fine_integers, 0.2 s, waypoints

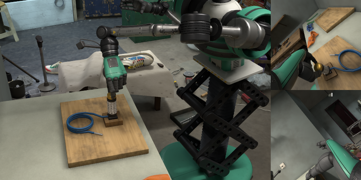R 267 -434 1093, 77 63 0, 59 -72 35, 96, tips 15 -12 123, 21 106 124, 4 106 125, -13 107 122, -28 104 102. L 584 102 952, -1 0 -100, -13 -99 0, 14, tips 16 -26 124, 15 -67 125, 6 -44 69, -10 -40 61, -21 -39 55. Base. Camera 920 1068 1583, -35 -78 -52, -91 41 0
26684,-43385,109273,-17963,-10407,-20426,9600,1493,-1202,12307,2112,10563,12425,394,10632,12533,-1255,10667,12163,-2814,10435,10223,58362,10158,95239,31325,-2091,-168,1417,1618,-2601,12419,1482,-6677,12451,632,-4358,6857,-963,-4028,6086,-2060,-3949,5524,0,0,0

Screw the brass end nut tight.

26650,-43307,109371,-17971,-10413,-20428,9600,1492,-1200,12307,2112,10562,12425,393,10631,12533,-1256,10666,12164,-2815,10434,10224,58264,10220,95330,27161,-15707,-104,2,1717,-4813,11760,1857,-4674,11856,631,-4362,6363,-962,-4076,5739,-2100,-4054,5183,0,-55,0
